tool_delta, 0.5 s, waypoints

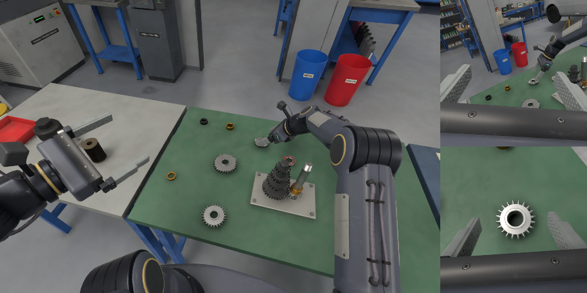R 193 635 614, -47 78 42, 67 0 75, 88. L -189 307 289, 66 7 75, 70 30 -65, 110. Base. Camera 699, 0 75 66, 100 0 0

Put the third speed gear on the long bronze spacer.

R489501539494500507490 L500500500500500500500 B500500500
